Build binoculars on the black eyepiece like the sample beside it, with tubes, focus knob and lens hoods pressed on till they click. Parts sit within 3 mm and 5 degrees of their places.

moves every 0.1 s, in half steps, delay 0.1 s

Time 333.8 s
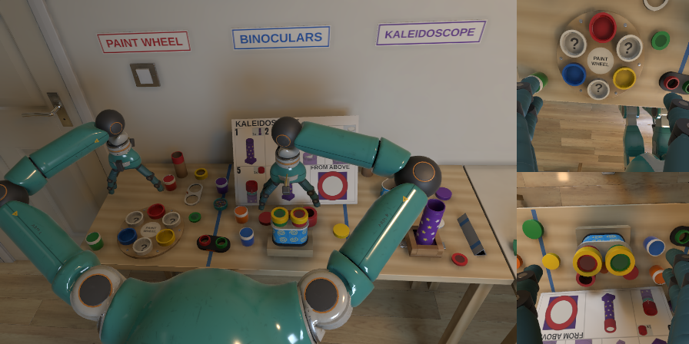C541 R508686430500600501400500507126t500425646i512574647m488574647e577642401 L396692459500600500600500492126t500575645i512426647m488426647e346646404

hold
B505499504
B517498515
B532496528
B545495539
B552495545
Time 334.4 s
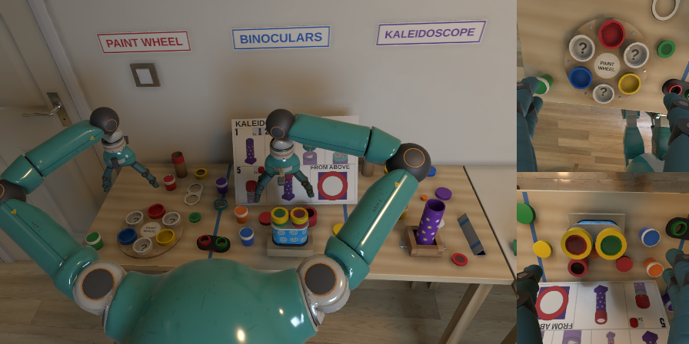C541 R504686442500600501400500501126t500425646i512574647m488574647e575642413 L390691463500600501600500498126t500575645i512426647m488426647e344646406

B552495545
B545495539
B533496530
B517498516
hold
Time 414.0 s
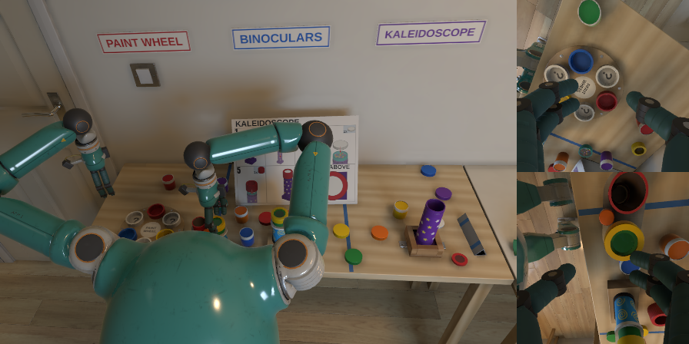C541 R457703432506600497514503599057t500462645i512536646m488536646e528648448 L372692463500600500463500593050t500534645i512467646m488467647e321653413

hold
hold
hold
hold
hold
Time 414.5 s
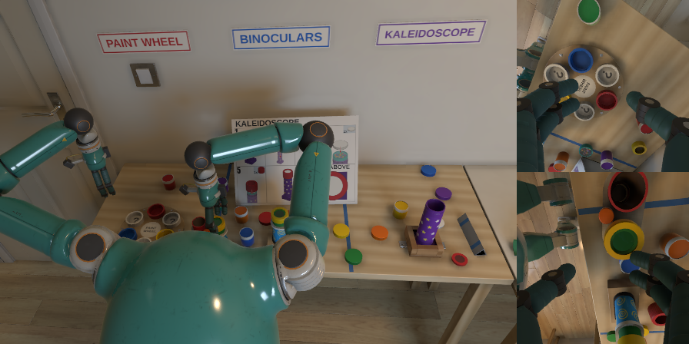C541 R457703432505600497514503599057t500462645i512536646m488536646e528648448 L372692463500600500463500593050t500534645i512467646m488467647e322653413

R527492506t500501500
R559484513t500508500i500494500m500494500
R584480515500498500500t500503501i500497501m500497501
R596478514t500508499i500494499m500493499
R602478513500498500500t500519495i500485497m500484497
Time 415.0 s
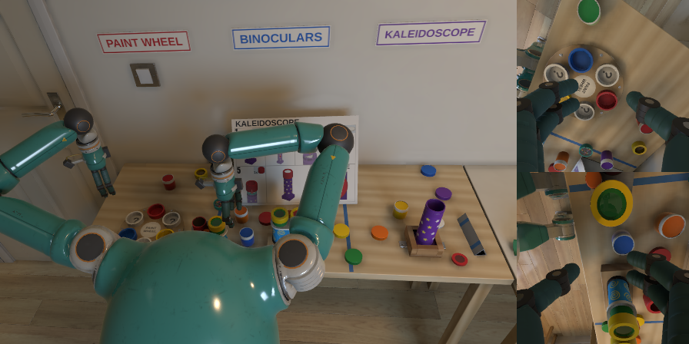C541 R471700435505600497513502599050t500466645i512533647m488533647e540648445 L372692463500600500463500593050t500534645i512467646m488467647e321653413

R601480510500496500500t500499500i500500501m500501500
R602484506500496500500i500504501m500505501
R603486504500498500500
R603488501500498500500
R603490497500496500500
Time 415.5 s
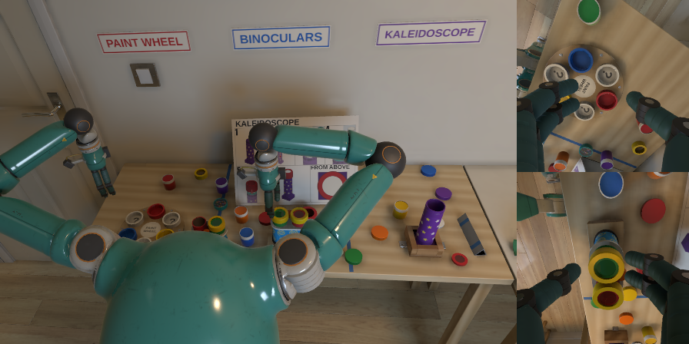C541 R500695437504600497510502599048t500467645i512531646m488532646e567651427 L372692463500600500463500593050t500534645i512467646m488467647e321653413

R604492493500496500500e570504393
R604494493500498500500e560500386
R605494491500498500500
R605494491500496500500
R603494490502496501500
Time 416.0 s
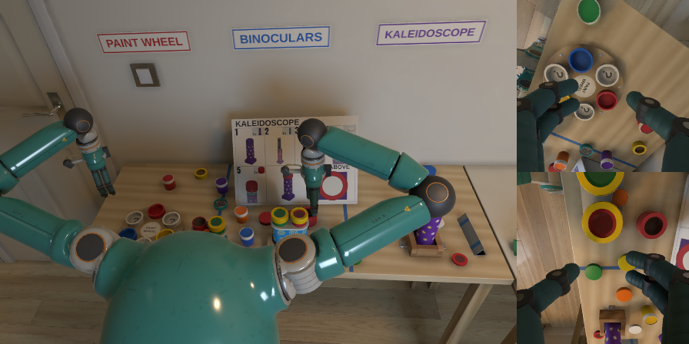C541 R529693435503600498507502600049t500466645i512532646m488532646e585653397 L372692463500600500463500593050t500534645i512467646m488467647e321653413

R603494487
R604494485500498500500
R601494486500496500500
R602494484500496500500
R603496483500496500500e494502438
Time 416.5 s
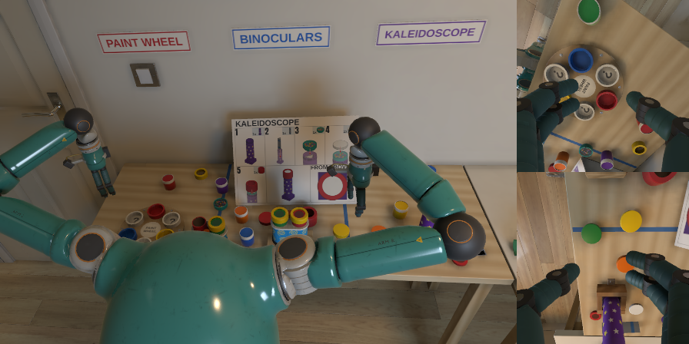C541 R555692432502600499505501600049t500466645i512532646m488532646e588652369 L372692463500600500463500593050t500534645i512467646m488467647e321653413

R603496483
R602494481501496498500
R601494479500496500500
R601496479500496500500
R601496479e497504483
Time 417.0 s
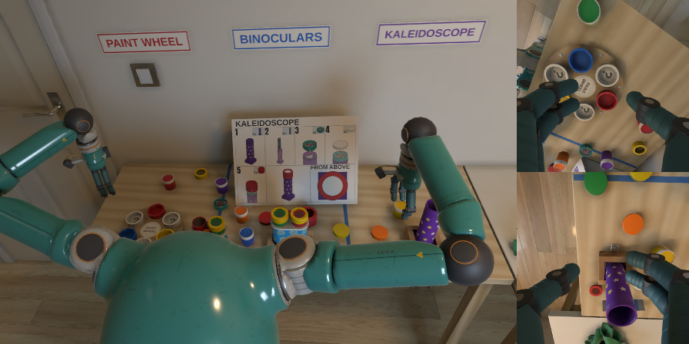C541 R584690427501600499502501600049t500466645i512532646m488532646e585652355 L372692463500600500463500593050t500534645i512467646m488467647e321653413

R602496477501498498500e500506493
R601494479500496500500
R601494479500496500500
R595500480
R589506483501498498500
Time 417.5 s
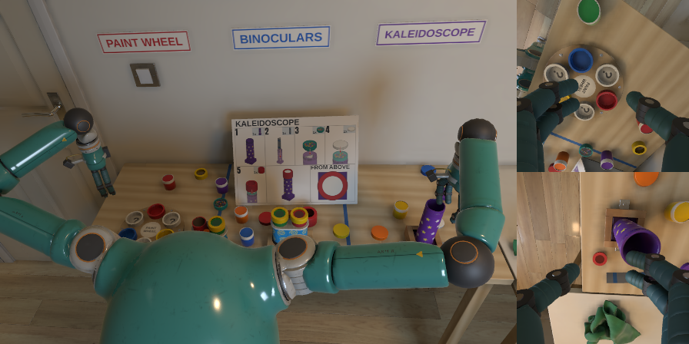C541 R612689420500600499499501600049t500466645i512532646m488532646e585652354 L372692463500600500463500593050t500534645i512467646m488467647e322653413

R572520486500496500500
R556540489
R539566492501498498500
R523586494
R509596497e502512489
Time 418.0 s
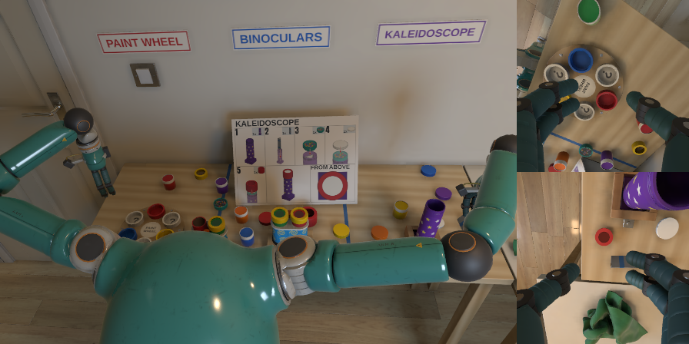C541 R630698417499600500497500600049t500466645i512532646m488532646e586652358 L372692463500600500463500593050t500534645i512467646m488467647e322653413

R501602498
R497600501
R496594499
R497576501
R498556499
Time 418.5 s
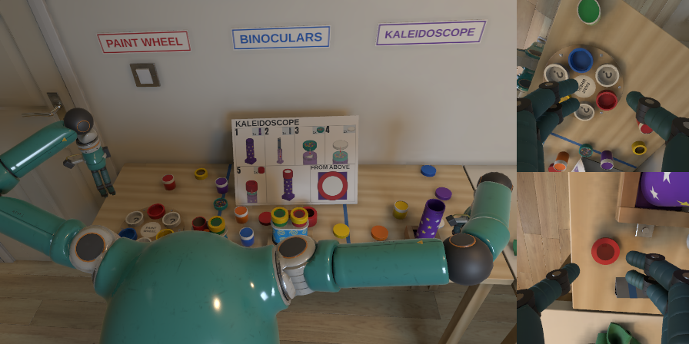C541 R631727416500600500497500600049t500466645i512532646m488532646e587654357 L372692463500600500463500593050t500534645i512467646m488467647e321653413

R498530499
hold
hold
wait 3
R501498503
hold
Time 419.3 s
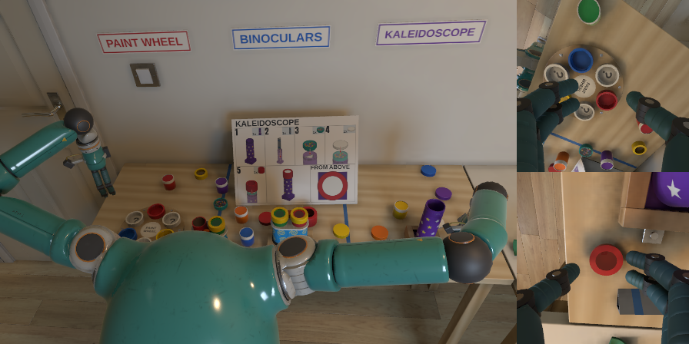C541 R631733416500600500497500600049t500466645i512532646m488532646e587655358 L372692463500600500463500593050t500534645i512467646m488467647e322653413

hold
hold
R502516501
R502528504t500504500i500496500m500496500
R502528504t500505500i500495500m500495500
R501522498
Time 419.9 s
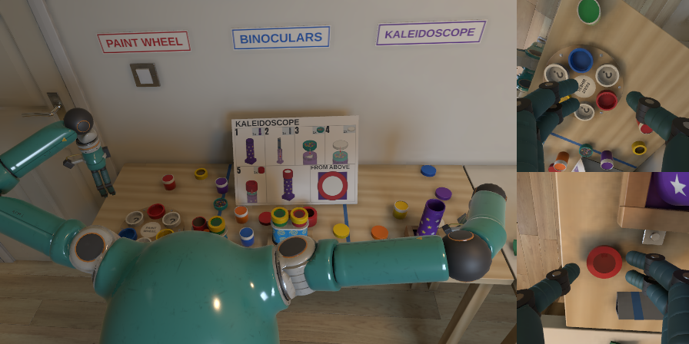C541 R631735417500600500497500600049t500467645i512532646m488532646e588655360 L372692463500600500463500593050t500534645i512467646m488467647e322653413

R501512498t500505500i500495500m500495500
R500504500t500505500i500495500m500495500
hold
Rt500501500i500499500m500499500
Rt500505499i500497499m500497499
hold
R500496500i500496499
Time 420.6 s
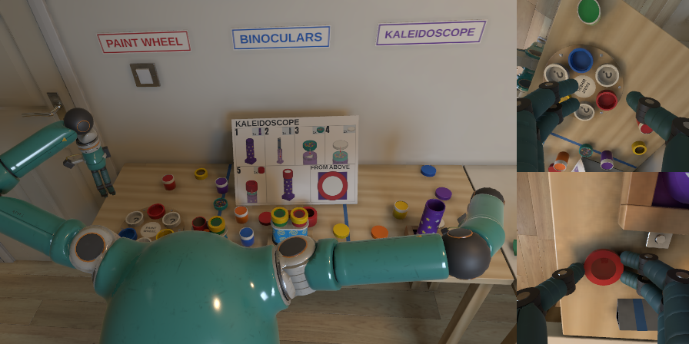C541 R632739417500600500497500600037t500472646i512526647m488526647e588656361 L372692463500600500463500593050t500534645i512467646m488467647e322653413

R500470500
R502438501
R502414501e497498483
R503400499e496496485
R502392501e497496493
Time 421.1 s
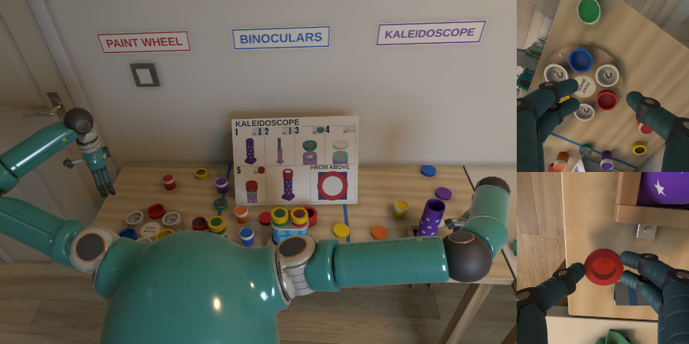C541 R632727417500600500497500600036t500473646i512526646m488526646e587655358 L372692463500600500463500593050t500534645i512467646m488467647e322653413

R502394501
R496396502
R488400504
R474418507
R459440511
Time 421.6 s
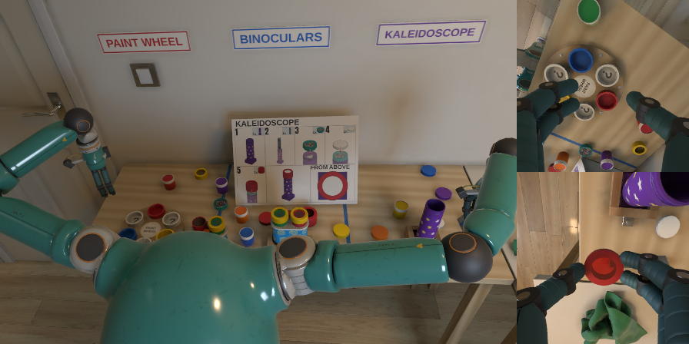C541 R631697417500600501497499600036t500473646i512526646m488526646e587653358 L372692463500600500463500593050t500534645i512467646m488467647e322653413

R438464516499502502500
R420484519499504502500e498502484
R408496522500504500500e498504482
R400504524500504500500e497502486
R397506525e498498496
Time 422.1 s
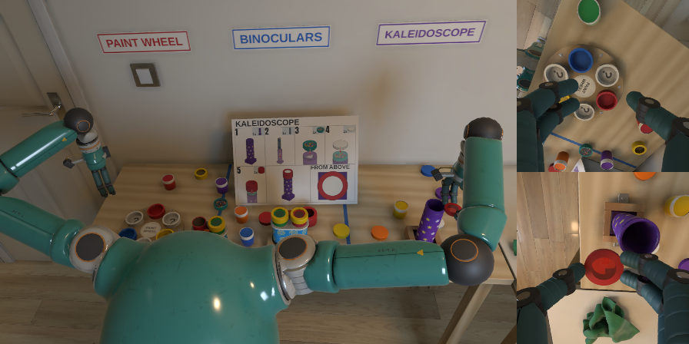C541 R612688422500600500499500600036t500473646i512526646m488526646e586652355 L372692463500600500463500593050t500534645i512467646m488467647e322652413

R394506525499504502500e501500503
R395506524e503502509
R395504524501504503500e505502518
R395504524502504501500
R395506524502504501500
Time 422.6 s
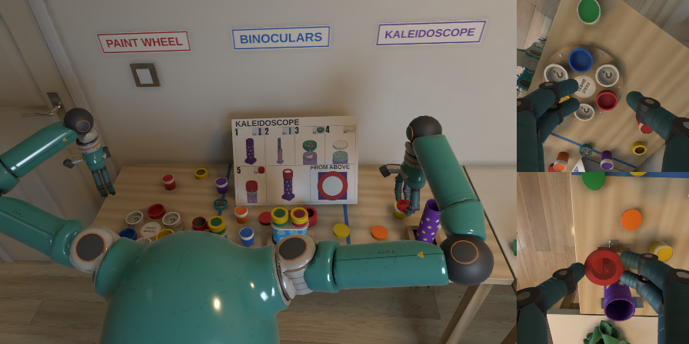C541 R586690427501600499502500600036t500473646i512526646m488526646e586652356 L372692463500600500463500593050t500534645i512467646m488467647e322653413

R396506522501504503500
R397506520499504502500
R396506519499504502500
R394506518499504502500
R395504516502504501500
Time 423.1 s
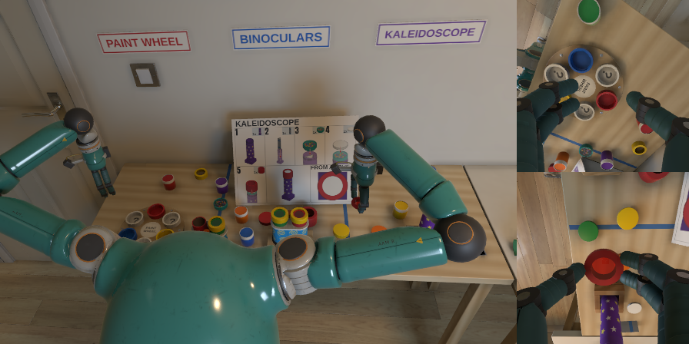C541 R554691434501600500506500600036t500473646i512526646m488526646e588652370 L372692463500600500463500593050t500534645i512467646m488467647e322653413

R396504515502504501500
R396506512499506502500e484500600
R394508511499506502500
R394506511
R394506511502504501500
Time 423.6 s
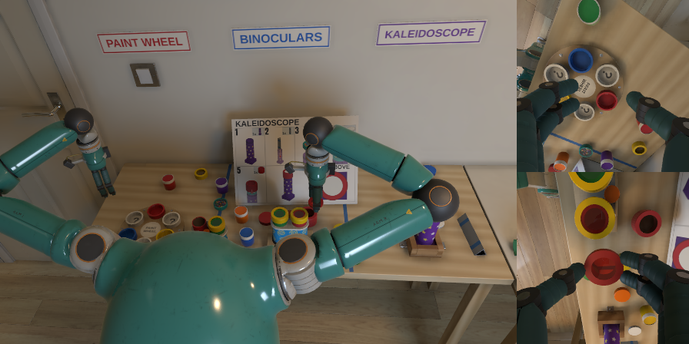C541 R525693438500600500510500600036t500473646i512526646m488526646e585653397 L372692463500600500463500593050t500534645i512467646m488467647e322653413

R395506509
R393506508499504502500
R393508508499506502500
R395508506e415486583
R395508506502504501500e408482573
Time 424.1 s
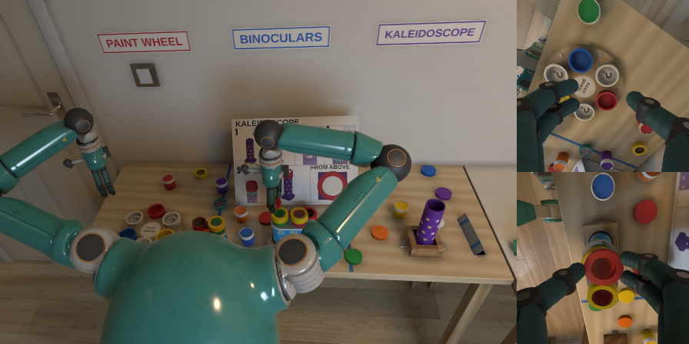C541 R495695440500600499514500599036t500473646i512526646m488526646e567651427 L372692463500600500463500593050t500534645i512467646m488467647e322653413

R396510505502504501500e403486565
R394512504502504501500e401492559
R394510504500504500500e398488547
R394510504500504500500
R395512502501504503500
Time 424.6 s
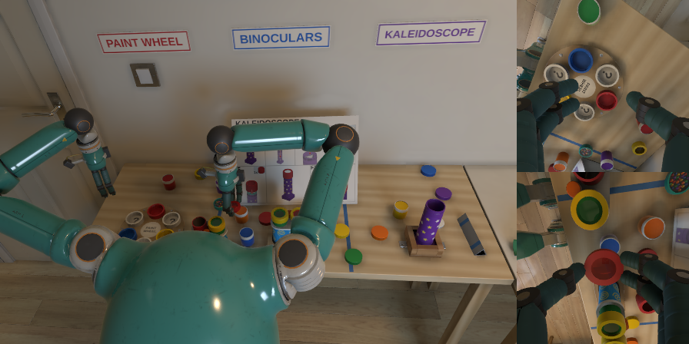C541 R469697441501600500517500599036t500473646i512526646m488526646e540648444 L372692463500600500463500593050t500534645i512467646m488467647e322653413

R402516502501504503500
R417520502
R446528502
R473534501
R490522501
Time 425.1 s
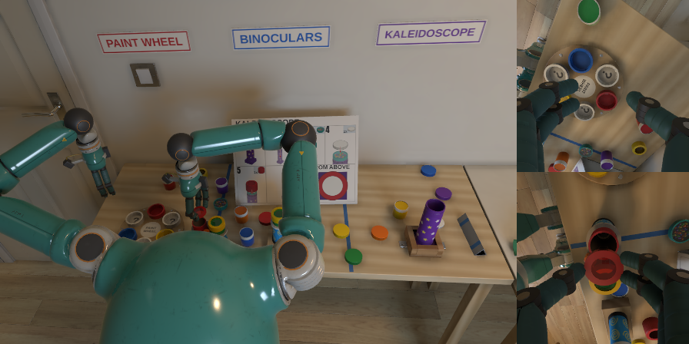C541 R442703442500600499520500598036t500473646i512526646m488526646e516649450 L372692463500600500463500593050t500534645i512467646m488467647e322653413

hold
hold
R500508500
R502518501
R502522501
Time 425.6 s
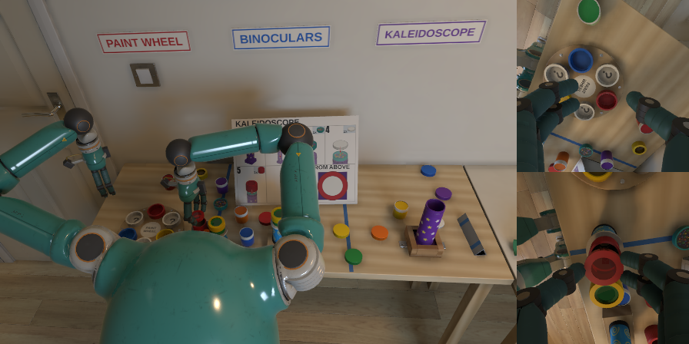C541 R441706442500600500520500598036t500473646i512526646m488526646e515650451 L372692463500600500463500593050t500534645i512467646m488467647e322653413

R500520500
R499518502
R499516502t500504499i500497500m500498500
R500512500t500501500i500499500m500499500
R500510500t500499500i500501500m500501500
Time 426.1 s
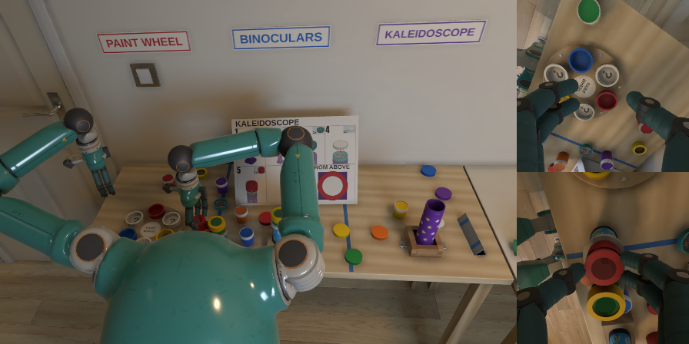C541 R440712442500600500520500598036t500473646i512526647m488526647e515654452 L372692463500600500463500593050t500534645i512467646m488467647e322653413

R500506500t500498500i500502500m500502500
Rt500497500i500504500m500504500
Rt500495500i500505500m500505500
hold
Rm500503500
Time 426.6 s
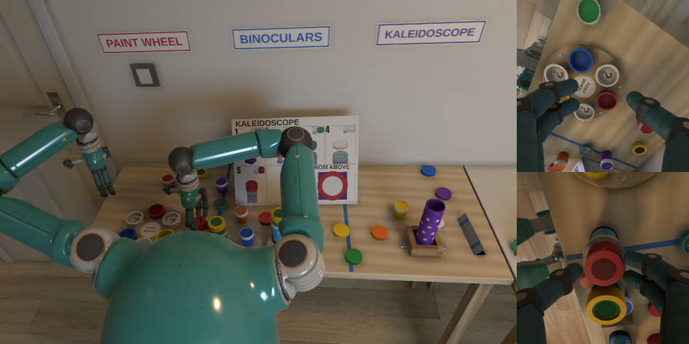C541 R441713442500600500520500598043t500469646i512530647m488530647e515654452 L372692463500600500463500593050t500534645i512467646m488467647e322653413

hold
R500496500i500501500 L502502504t500504501i500497501m500496500
R502478501 L520510521500498500500
R507462500 L539522543500496500500t500503500i500497500
R528462502 L554530560500492500500
R552468506e554480488 L564534570500490500500
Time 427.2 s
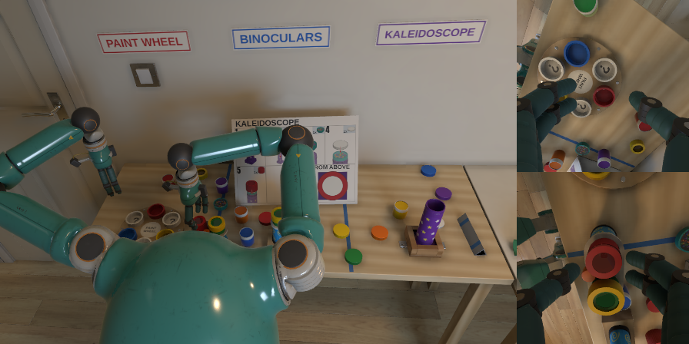C541 R441710442500600500520500598049t500467646i512532647m488532647e516652451 L375694467500600500462500593056t500537646i512464647m488464647e324651418

R575474507 L568536575502492501500
R593478509 L568538575503492499500
R600480509 L567538572501490498500e560494572
R601480508 L566538573501490498500e567494569
R601480508 L568536575503490499500
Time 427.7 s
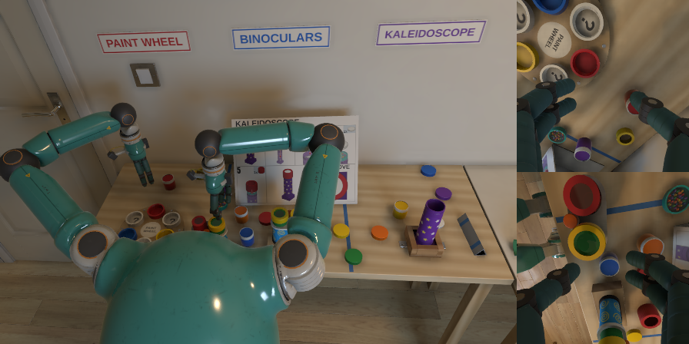C541 R462701444499600500520500598049t500467646i512532647m488532647e537649446 L395705488500600499454501589057t500538645i512463646m488463647e339648439

R600482509 L568536575502490501500
R598482508 L566536573500492500500
R600480509 L566538573501492498500
R598480508 L567538572503490499500
R589482507e565500433 L566538571503490499500
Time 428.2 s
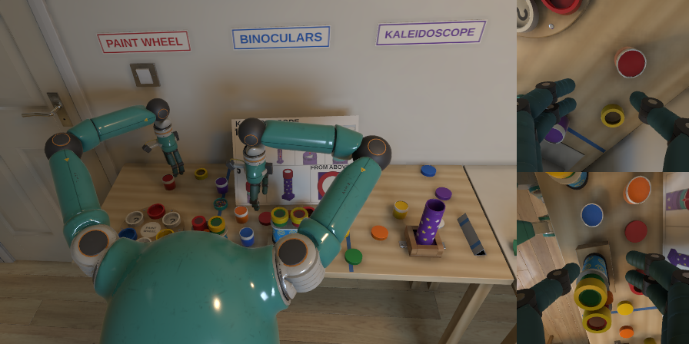C541 R490696446499600500520500598049t500467646i512532647m488532647e563651431 L414715509500600499446501584057t500538645i512463646m488463647e361651457

R573486506 L561544567503492499500
R553490504 L552550559502492501500
R528494505 L534552539502494501500
R508498503 L517548521503496499500
L504528508
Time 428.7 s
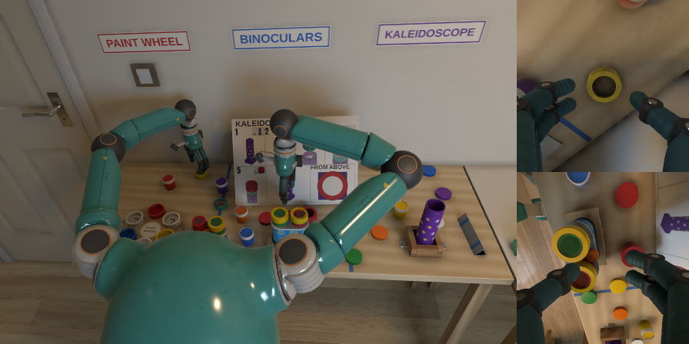C541 R508692448500600500520500598049t500467646i512532647m488532647e574652418 L429728525500600499440500580057t500538645i512463646m488463647e384662467

L501508503
hold
hold
L500516500
L501532503t500496500i500504500m500504500
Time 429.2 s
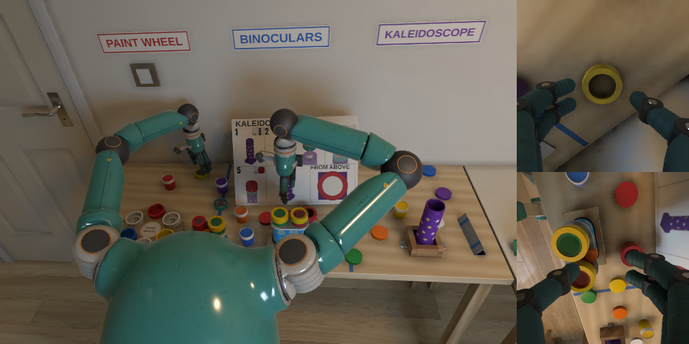C541 R508692448500600500520500598049t500467646i512532647m488532647e574652418 L430731526500600500439500579057t500538645i512463646m488463647e385664467

R500500500 L502536501t500495500i500505500m500505500
L500528500t500495500i500505500m500505500
L498516499t500495500i500505500m500505500
Lt500495500i500505500m500505500
Lt500499500i500501500m500506500
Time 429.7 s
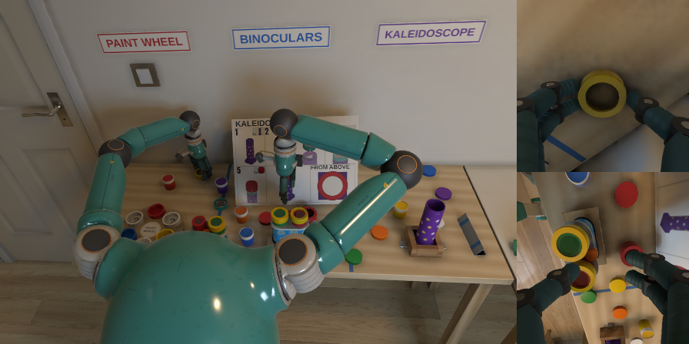C541 R508692448500600500520500598049t500467646i512532647m488532647e574652418 L430738526500600500439500579047t500532645i512468647m488468647e385667468

Lt500499500m500501500
Lt500485496i500511498m500510497
Lt500471490i500521494m500520494
L500496500t500463484i500529491m500528490
L500470500500506500500t500465484i500528490
L501444498500512500500t500465484i500530490m500529489
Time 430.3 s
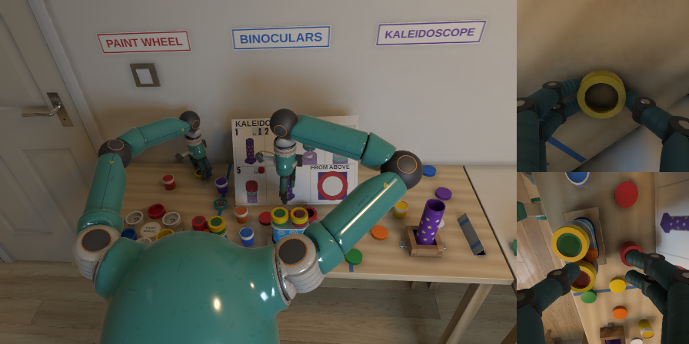C541 R508692448500600500520500598049t500467646i512532647m488532647e574652418 L430738526500600500439500579041t500529645i512470646m488471647e385667468

L503434485500514500500e493456493
L505436467500518500500t500466485
L508446441498522499500
L511458418497524501500
L512466407500526500500
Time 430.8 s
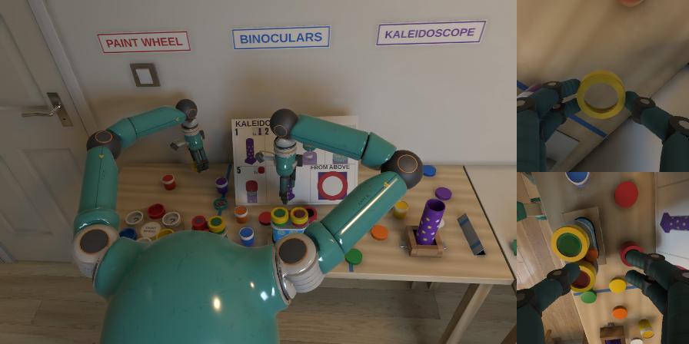C541 R508692448500600500520500598049t500467646i512532647m488532647e574651418 L431723519500600500452500588041t500529645i512470646m488471647e380657465

L515472399500526500500
L516474397498526499500
L515474399497528501500
L515474399497528501500
L515474399498526499500e483474482
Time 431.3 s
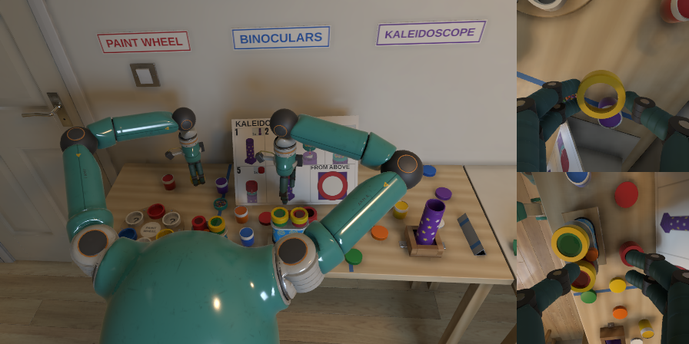C541 R508692448500600500520500598049t500467646i512532647m488532647e574651418 L434715494500600501473499596041t500529645i512470646m488471647e368648459

L515474399498526499500e489468481
L515474399497526501500e493474486
L514474401497526501500e498478489
L515474402498526499500e504478491
L515478406498526499500e508476491
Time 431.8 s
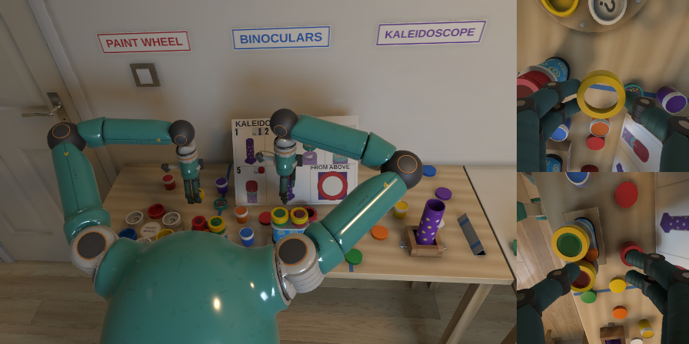C541 R508692448500600500520500598049t500467646i512532647m488532647e574652418 L438707463500600500501500600041t500529645i512470646m488471646e365641455

L513482412498524499500
L510494432499516502500
L507504454499510502500
L504504476498506499500
hold
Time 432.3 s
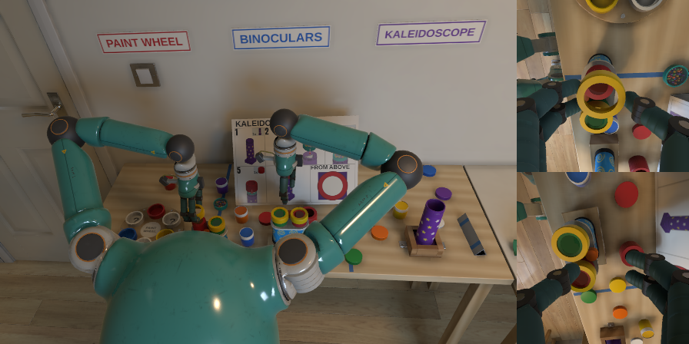C541 R508692448500600500520500598049t500467646i512532647m488532647e574652418 L441704443499600501519500598041t500529645i512470646m488471646e368636453

hold
hold
L501508503
L502518504
L502522504
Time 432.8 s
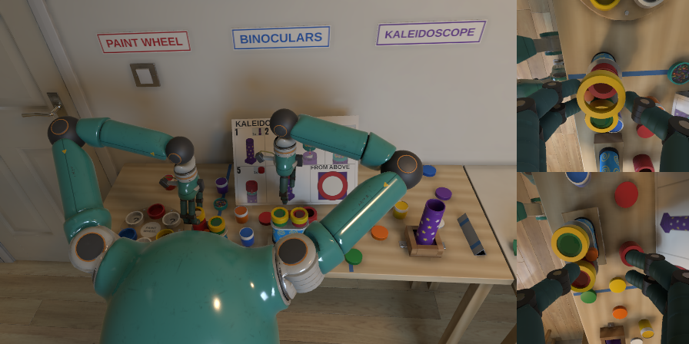C541 R508692448500600500520500598049t500467646i512532647m488532647e574652418 L441705442500600500520500598041t500529645i512470646m488471646e368637454

L502520504
L502518501
L500518500
L500518500
L500518500
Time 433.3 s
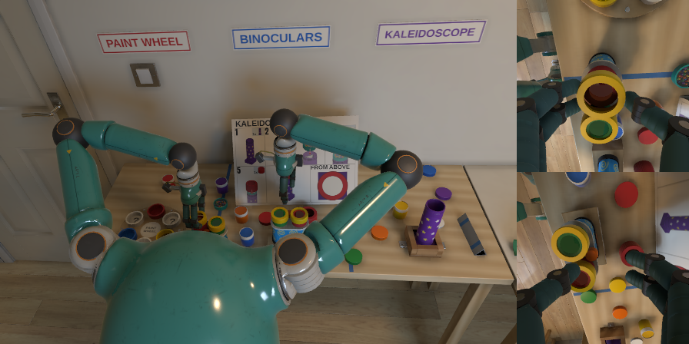C541 R508692448500600500520500598049t500467646i512532647m488532647e574652418 L442711443500600500520500598041t500529645i512470646m488471646e369639456

hold
hold
L500500500
hold
L500502500
L500506500
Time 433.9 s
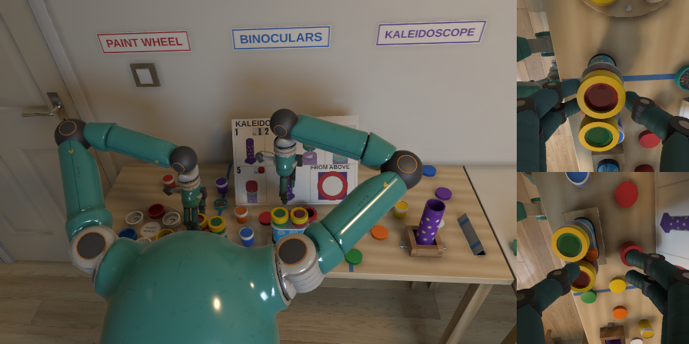C541 R508692448500600500520500598049t500467646i512532647m488532647e574652418 L442713443500600500520500598041t500529645i512470646m488471646e370640456

L500512500
L500516500
L500522500
L500528500
L498532499
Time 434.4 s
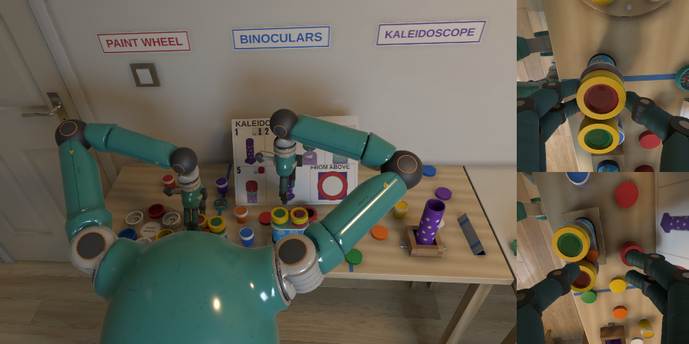C541 R508692448500600500520500598049t500467646i512532647m488532647e574652418 L442714443500600500520500598041t500529644i512470646m488471646e370641457

hold
L499526502
L499512502
L499498502e502494497
L499492502e502488494
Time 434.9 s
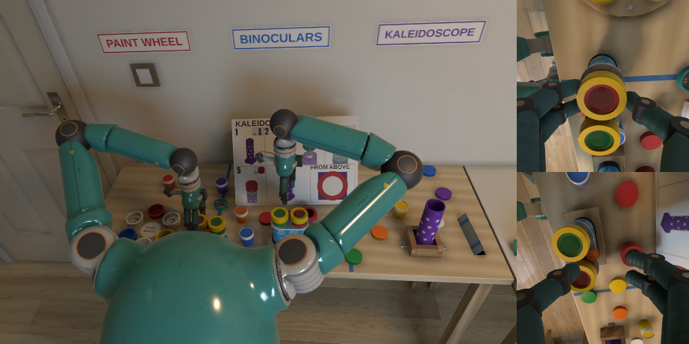C541 R508692448500600500520500598049t500467646i512532647m488532647e574652418 L442714442500600500520500598041t500529644i512470646m488472645e370641457

L500488500
hold
L500496500
hold
hold
L500504500t500473490i500522494m500522494
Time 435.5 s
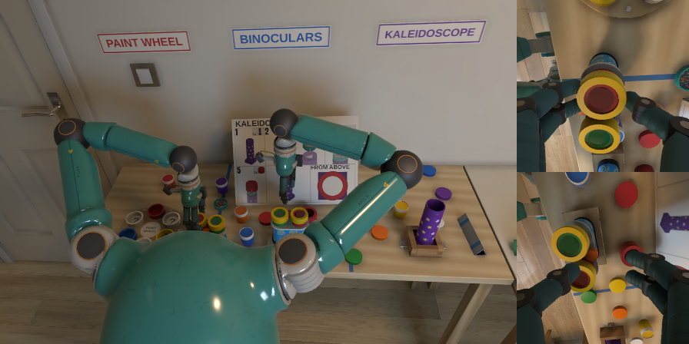C541 R508692448500600500520500598049t500467646i512532647m488532647e574651418 L441713443500600500520500598041t500529644i512470646m488472646e369640456

L500510500t500490498i500508499m500508499
L500510500t500501500i500499500m500499500
Lt500502500i500498500m500498500
Lt500503500i500497500m500497500
Lt500503500i500496500m500496500
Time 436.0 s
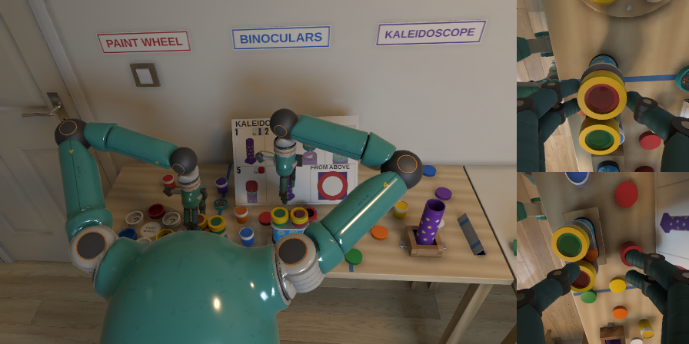C541 R508692448500600500520500598049t500467646i512532647m488532647e574651418 L442714443500600500520500598045t500532645i512468647m488470646e370640456

Lt500505500i500495500m500495500
Li500497500m500495500
Li500498500
L500496500t500504501i500497500m500495501
L500476500t500512501i500488500m500488501
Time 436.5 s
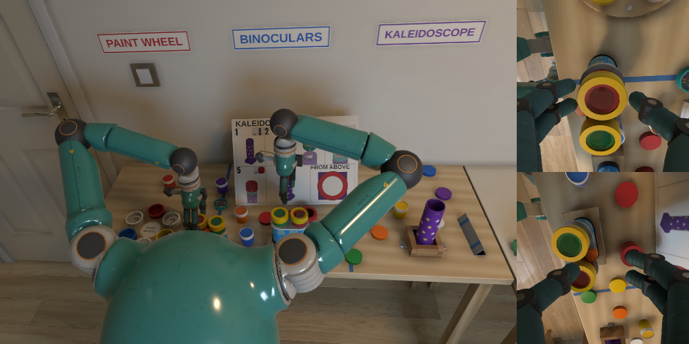C541 R508692448500600500520500598049t500467646i512532647m488532647e574651418 L441714443500600500520500598056t500537645i512464646m488464646e370640456

L497452501t500512500i500488500m500488500
L482442505t500509500
L463440509
L445436506
L436434503
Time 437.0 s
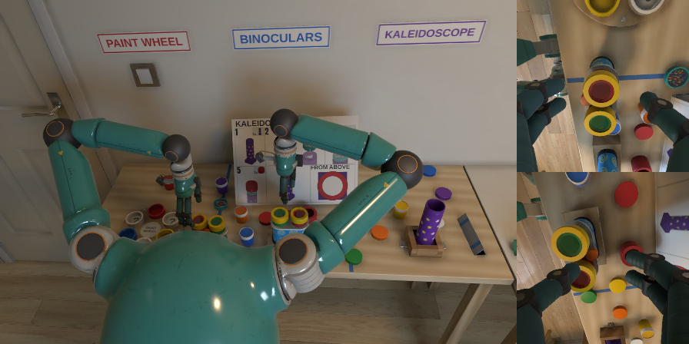C541 R508692448500600500520500598049t500467646i512532647m488532647e574651418 L437702444500600500520500598080t500549646i512452647m488452646e363637452

L434436494
L438442488
L452452485
L467466488
L483482493e488506492
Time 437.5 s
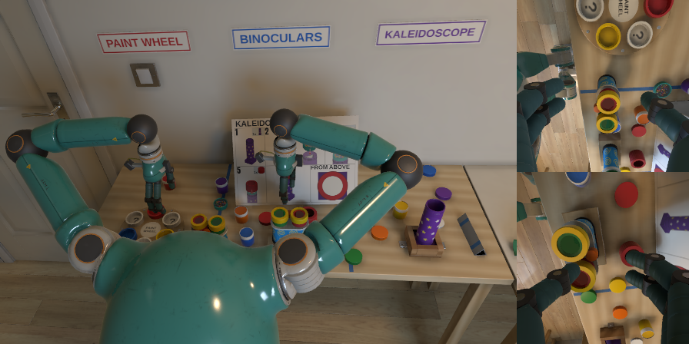C541 R508692448500600500520500598049t500467646i512532647m488532647e574651418 L421686442501600500520500598081t500550646i512451647m488451646e347636439

hold
hold
hold
L500500500
hold
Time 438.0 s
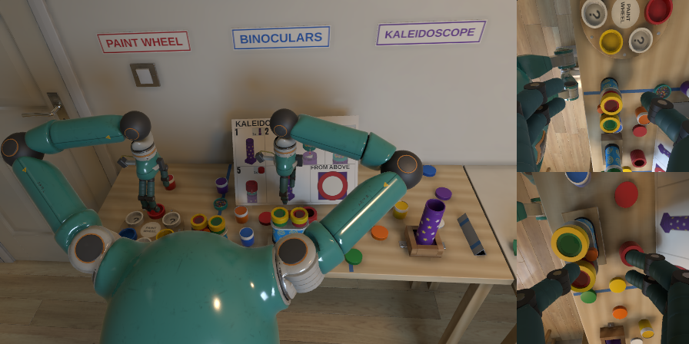C541 R508692448500600500520500598049t500467646i512532647m488532647e574652418 L419684441500600500520500598081t500550646i512451647m488451646e345637438

hold
hold
hold
hold
hold
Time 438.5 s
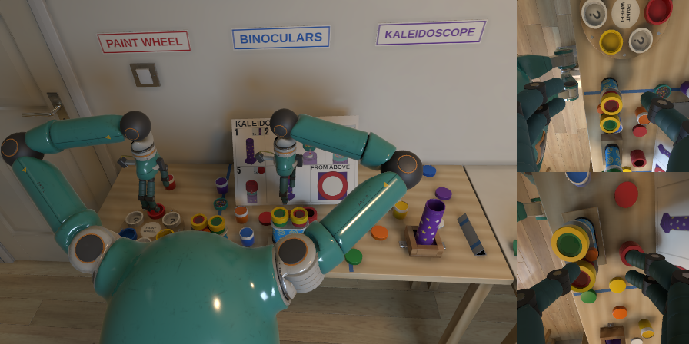C541 R508692448500600500520500598049t500467646i512532647m488532647e574652418 L419683441500600500520500598081t500550646i512451647m488451646e345636438

hold
hold
hold
hold
hold
